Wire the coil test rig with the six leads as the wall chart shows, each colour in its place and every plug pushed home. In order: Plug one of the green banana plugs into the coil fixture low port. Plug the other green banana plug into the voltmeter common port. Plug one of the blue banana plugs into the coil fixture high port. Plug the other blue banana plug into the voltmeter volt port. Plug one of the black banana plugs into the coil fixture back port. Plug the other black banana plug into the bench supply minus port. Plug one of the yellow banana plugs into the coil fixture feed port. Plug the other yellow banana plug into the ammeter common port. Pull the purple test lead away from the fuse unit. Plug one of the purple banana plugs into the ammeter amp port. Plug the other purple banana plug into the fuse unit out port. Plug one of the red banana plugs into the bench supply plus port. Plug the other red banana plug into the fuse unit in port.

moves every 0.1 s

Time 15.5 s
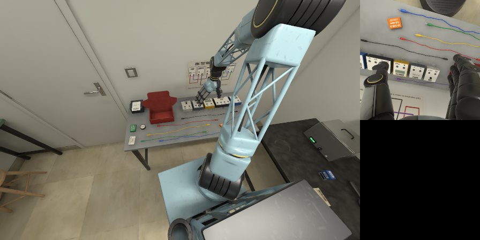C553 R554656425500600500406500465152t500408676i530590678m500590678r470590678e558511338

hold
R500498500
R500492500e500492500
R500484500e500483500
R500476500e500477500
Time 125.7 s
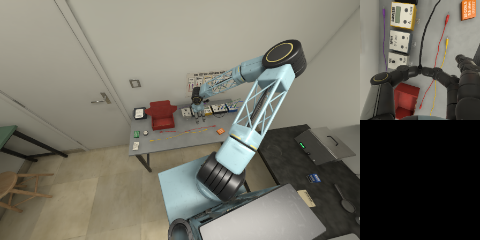C553 R537701430513596526531521407003t500486659i530595676m500513661r470595676e598555369

R500493514512504483500
R499494513513504483500
R500497513512503483500
R500503513511502482500
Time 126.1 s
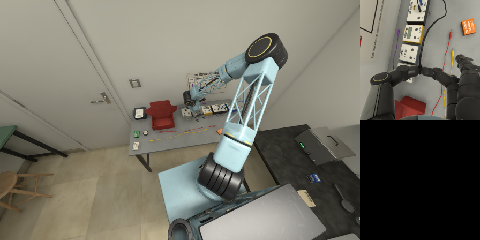C553 R537699436534585540532530410003t500486659i530595676m500513661r470595676e582553377

R500511514510501481500e460526533
R499519514509500480500e458536536
R500524514508500480500
R500526513508499480500
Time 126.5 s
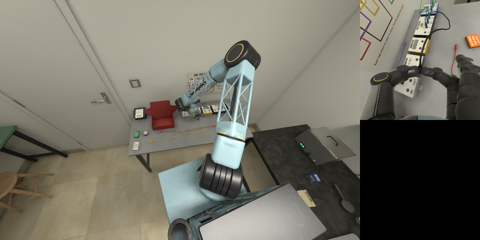C553 R538704442553568550539532414003t500486659i530595676m500513661r470595676e566565389

R500526513508499479500
R501526513507499480500
R504525515504500482500
R508522517500500485500
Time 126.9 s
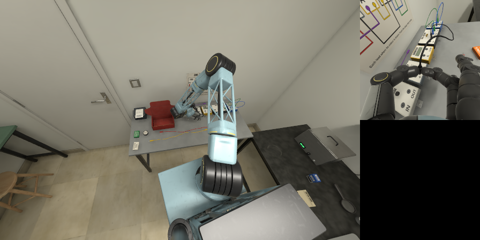C553 R539714448568548556548529417003t500486659i530595676m500513661r470595676e549582399

R513519520494500490500
R516516523488500494500
R519514524485500496500
R518512524485500497500
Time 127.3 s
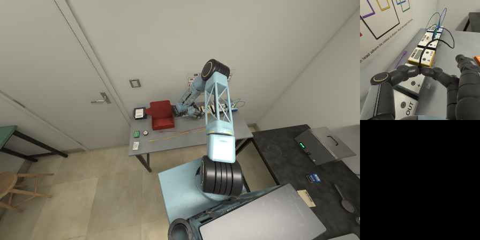C553 R544720457573547550551512415003t500486659i530595676m500513661r470595676e547589402

R515510519488500498500
R511507514491500499500
R506504507495499500500
hold
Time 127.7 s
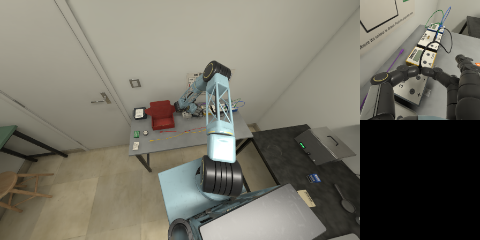C553 R549724463574552543551500414003t500486659i530595676m500513661r470595676e549591402

hold
hold
R500500500
hold
hold
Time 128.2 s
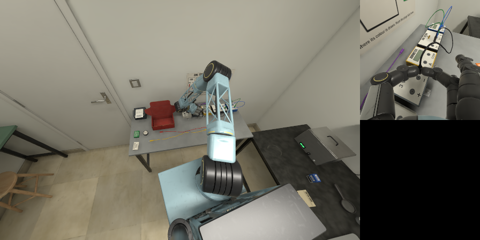C553 R549724464573552544551500414003t500486659i530595676m500513661r470595676e550590402

R500503500
R499507500501501499500
R498512500e498516504
R498515501501500499500
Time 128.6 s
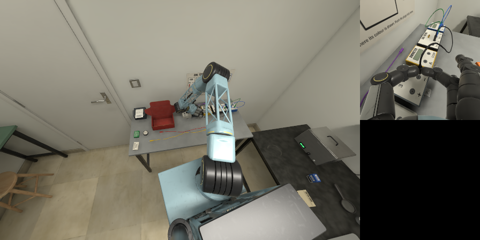C553 R549726464574551544551500414003t500486659i530595676m500513661r470595676e549594403

R500514501501500499500
R501512501
R501509500501500500500
R501507500
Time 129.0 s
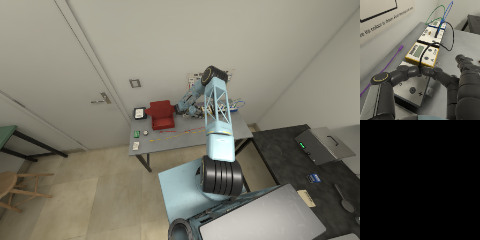C553 R549732464575550544550500414003t500486659i530595676m500513661r470595676e548599404

R501504501
R499504500499500502500
R499503500497500505500
R500502499496500507500
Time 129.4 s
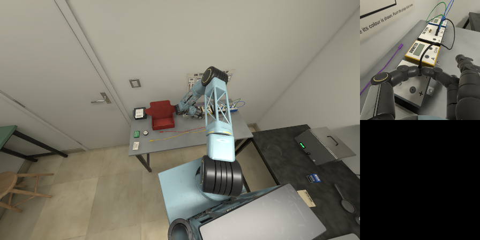C553 R549733464573553543550501414003t500486659i530595676m500513661r470595676e549599404

R501501499495500508500
R501501499495500507500
R500501499497500505500
hold
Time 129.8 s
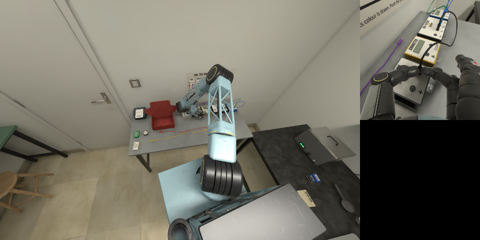C553 R549734464568561540550501414003t500486659i530595676m500513661r470595676e555596402

hold
hold
R500502500
R500503500
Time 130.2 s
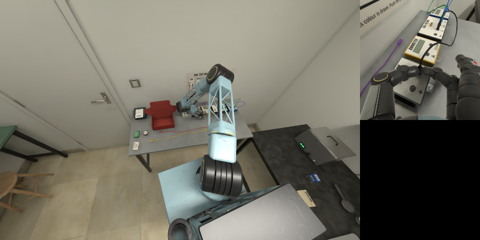C553 R549734464568561540550501414003t500486659i530595676m500513661r470595676e555596402

hold
R499504499
R499504499
R500505499
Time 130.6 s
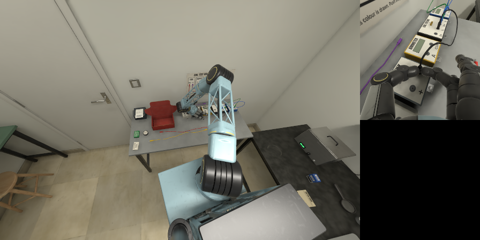C553 R549734464568561540550501414003t500486659i530595676m500513661r470595676e555596403

R500507499
R500508499
R500509499
R500510500
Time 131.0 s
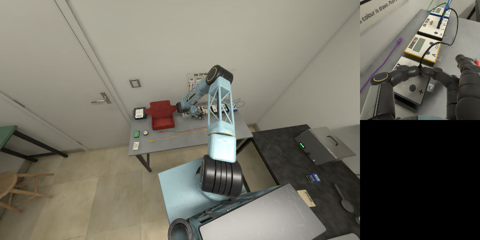C553 R549736464568561540550501414003t500486659i530595676m500513661r470595676e555597403

R500511500
hold
hold
hold
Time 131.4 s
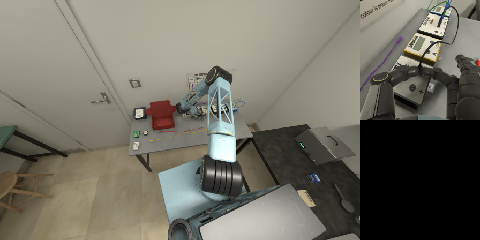C553 R549737465568561540550501414004t500486659i530595676m500513661r470595676e554599403

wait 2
R501504499t500509494m500485491
Rt500499500m500499500
R501503500m500501500
R501501500t500499500
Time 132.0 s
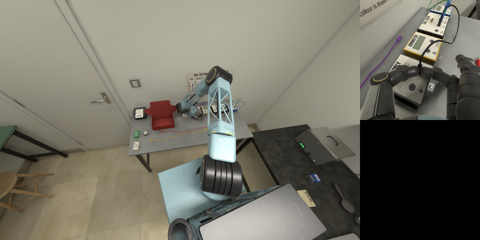C553 R549738464568562540550501414004t500485659i530595676m500513661r470595676e554599403

Rt500499500m500502500
R500498500t500498500m500502500
R497497499t500494500i500502499m500505500r500502499
R494495497t500491499i500515492m500507499r500516492
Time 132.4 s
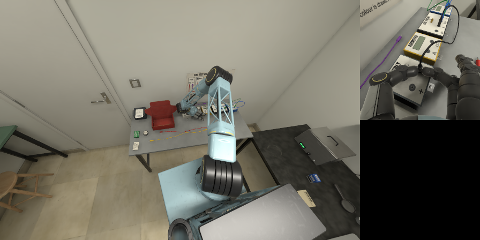C553 R548737464568562540550501414009t500483659i530595676m500515661r470595676e554598403

R489491495i500517491m500507499r500519489
R484487493i500516490r500516490
R476480492i500512491m500502500r500511492
R469474489500500501500r500512490
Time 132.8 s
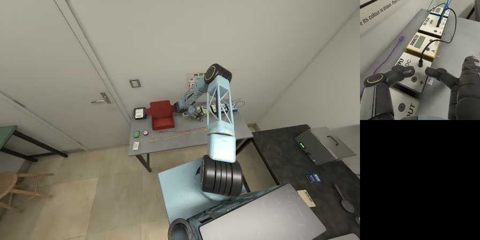C553 R542732461568562540550501414022t500476658i530612667m500522660r470614665e551594402

R463470486499500506500i500508493r500510492e497475494
R461471480498500510500
R462472477497500515500t500501500
R462474473496499518500t500501500
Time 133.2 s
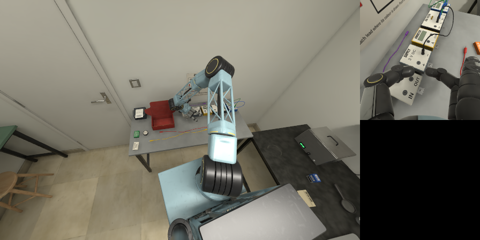C553 R526720454559570539551506414023t500475658i530614666m500522660r470625657e552582399

R462475472496499520500i500506495
R463476471496499521500e530471483
R462477471496499521500e532476483
R462477471496499521500i500506495e533479483
